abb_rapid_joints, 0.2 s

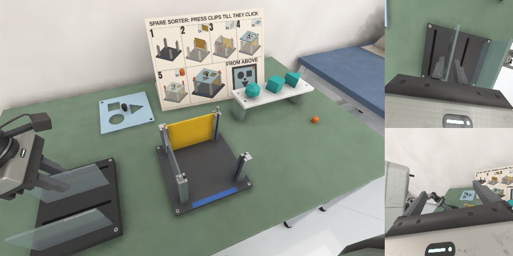R joints 42 72 54 139 -60 82 49, 211 -233 523, 76 64 -7, 61 -75 -25, 110. L joints 84 69 -94 124 -89 68 -31, 360 209 93, 4 -30 -95, -99 -11 0, 22. Torso joints 390. Base. Head -14 48. Camera 116 -19 462, 65 -16 -74, -24 -97 0
T_ROB_R: MoveAbsJ [42.2,72.0,53.8,139.2,-59.6,81.9,48.9], vmax, fine, tool0;
T_ROB_R: g_MoveTo 110.0;
T_ROB_L: MoveAbsJ [83.9,69.3,-94.2,124.0,-88.6,67.8,-30.8], vmax, fine, tool0;
T_ROB_L: g_MoveTo 22.2;
Set_torso [390.5];
Set_base [0.0,0.0,0.0];
Set_head [-14.0,47.9];

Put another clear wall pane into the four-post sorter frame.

T_ROB_L: g_MoveTo 0.5;
Set_base [-0.3,0.0,0.0];
